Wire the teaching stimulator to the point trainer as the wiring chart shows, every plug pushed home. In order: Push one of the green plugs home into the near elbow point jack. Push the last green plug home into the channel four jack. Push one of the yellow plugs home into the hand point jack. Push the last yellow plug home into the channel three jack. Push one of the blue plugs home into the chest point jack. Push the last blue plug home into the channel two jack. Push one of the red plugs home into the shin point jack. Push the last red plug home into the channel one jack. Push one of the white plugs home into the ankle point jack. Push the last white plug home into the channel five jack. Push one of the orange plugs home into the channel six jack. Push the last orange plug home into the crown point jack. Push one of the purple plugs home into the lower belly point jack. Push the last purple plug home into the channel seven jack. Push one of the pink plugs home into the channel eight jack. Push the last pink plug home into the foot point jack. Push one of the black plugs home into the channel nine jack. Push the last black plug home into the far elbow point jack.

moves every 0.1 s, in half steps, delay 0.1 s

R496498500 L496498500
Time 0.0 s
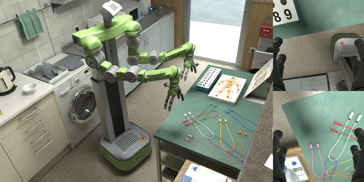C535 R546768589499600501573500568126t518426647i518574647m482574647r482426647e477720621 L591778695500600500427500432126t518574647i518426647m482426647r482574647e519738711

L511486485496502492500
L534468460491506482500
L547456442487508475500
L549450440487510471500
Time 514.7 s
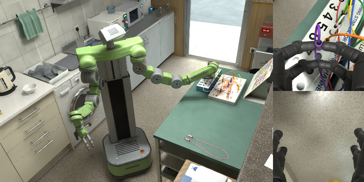C535 R379821562503600504569500428126t518426647i518574647m482574647r482426647e391781633 L637799712505575566600500492006t518511631i518489631m482494630r482506630e561777672

L498506496500488500500i500507497m500505498r500495498
L499512490498478500500t500496498i500506497m500504498r500496498
L500516490498476498500
L500518492498474498500
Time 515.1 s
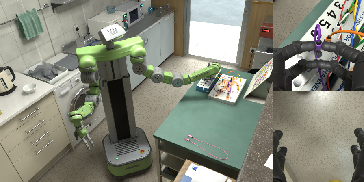C535 R379821562503600504569500428126t518426647i518574647m482574647r482426647e391781633 L637802710496576565600500506006t518511631i518489631m482494630r482506630e564772671

L500514496500474500500m500504498
L500512498500476500500
L498506500500486498500i500507497m500505498
Lt500495497i500507496r500495497
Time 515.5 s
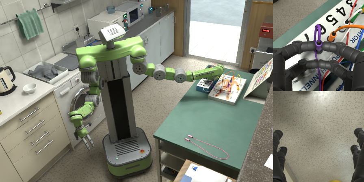C535 R379821562503600504569500428126t518426647i518574647m482574647r482426647e391781633 L637805709486575564597499522006t518511631i518489631m482494630r482506630e568762671

L496498502498500500500t500497498i500505497m500503498r500497498
Li500505498r500497499
hold
Lm500503499
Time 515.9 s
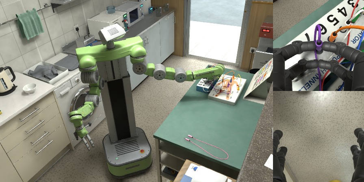C535 R379821562503600504569500428126t518426647i518574647m482574647r482426647e391781633 L637805709486576564597500522007t518512631i518489631m482494630r482506630e568762672

L500500502
L500502502
L498504502
L498508500
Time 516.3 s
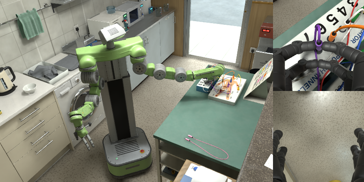C535 R379821562503600504569500428126t518426647i518574647m482574647r482426647e391781633 L637805709486576564597500522007t518511631i518489631m482494631r482506631e569761672

L498506500492500498500
L498502498484500497500
L500502496480500497500
L500500494480500495500
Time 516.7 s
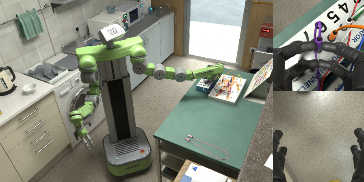C535 R379821562503600503569500428126t518426647i518574647m482574647r482426647e391781633 L637806709487582556597500522006t518511631i518489631m482494631r482506631e569762674

Lt500496498i500506497m500505497r500496497
L498500498496500500500r500495497
Lt500495498i500507496
hold
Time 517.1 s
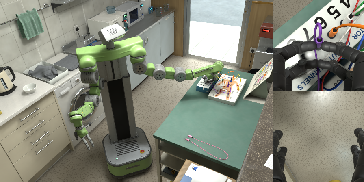C535 R379821562503600504569500428126t518426647i518574647m482574647r482426647e391781633 L637806708488585552597500523006t518511631i518489631m482494630r482506630e568762675

Lm500505497
L498500498
L498500494
L498500494
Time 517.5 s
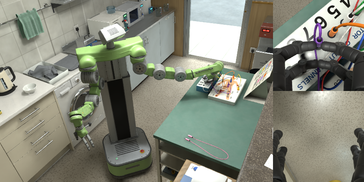C535 R379821562503600503569500428126t518426647i518574647m482574647r482426647e391781633 L637806707488585552597500523006t518511631i518489631m482494630r482506630e568762674

hold
hold
L498502500494500498500t500494496i500510495m500507496r500493496
L498506498490500498500t500489493i500516490m500514491r500486491
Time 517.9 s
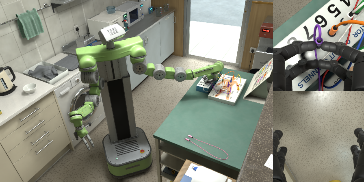C535 R379821562503600504569500428126t518426647i518574647m482574647r482426647e391781633 L638806707488585551597500523006t518511631i518489631m482494630r482506630e568762675

L496508498488500497500t500484489i500523484m500521485r500479485
L498510498486500497500i500524483m500522484r500479484
L498514498486500497500t500484488i500525482r500479484
L498514500488500497500
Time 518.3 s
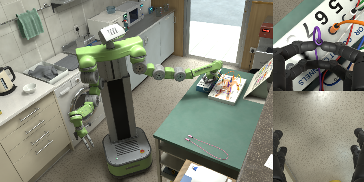C535 R379821562503600504569500428126t518426647i518574647m482574647r482426647e391781633 L638807706491590543597499523005t518511631i518489631m482495629r482505630e568763677

Lt500483488
hold
L498512500498502502500
hold
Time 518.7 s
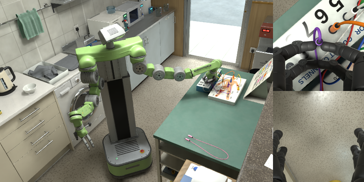C535 R379821562503600504569500428126t518426647i518574647m482574647r482426647e391781633 L638807706491591541597499522005t518510631i518489631m482495629r482505630e567763677

hold
L496508500t501484488i500525483m500521485r500479485
L496504500496500500500t501488492i500518488m500514490r500486490
L498492504488500497500t500498496i500506495m500500497r500499497
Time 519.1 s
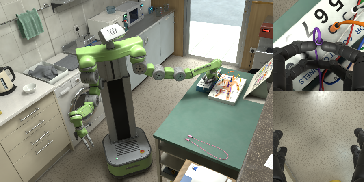C535 R379821562503600503569500428126t518426647i518574647m482574647r482426647e391781633 L638807706492592538597500522006t519511632i518489631m482495629r482505630e567763678

L498480508478500495500t500504499i500496499m500490501r500510501e497498526
L495470512474500495500t500505499i500494499m500489501r500511501e498494532
L495468514474500495500t500506500i500493500m500491502r500509502e498488532
L496480510484500495500t500503500i500496501m500496501
